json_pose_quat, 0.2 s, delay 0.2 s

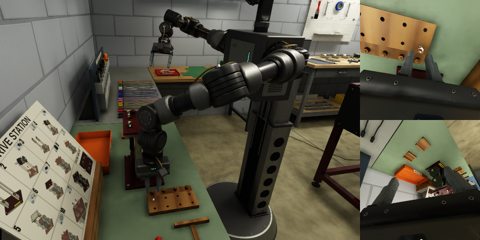R 454 -333 1123, 25 40 -88, -85 53 0, 100. L 589 341 824, 0 0 -100, 100 -1 0, 26. Camera 667 950 1394, -24 -87 -43, -97 24 4
{"right": {"position": [0.454, -0.333, 1.123], "rotation": [0.213, -0.468, 0.849, 0.118], "gripper": 0.100}, "left": {"position": [0.589, 0.341, 0.824], "rotation": [0.002, -0.710, -0.704, 0.001], "gripper": 0.026}}

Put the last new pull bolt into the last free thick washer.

{"right": {"position": [0.454, -0.334, 1.122]}, "left": {"position": [0.589, 0.341, 0.807], "rotation": [-0.002, -0.710, -0.704, -0.001]}}
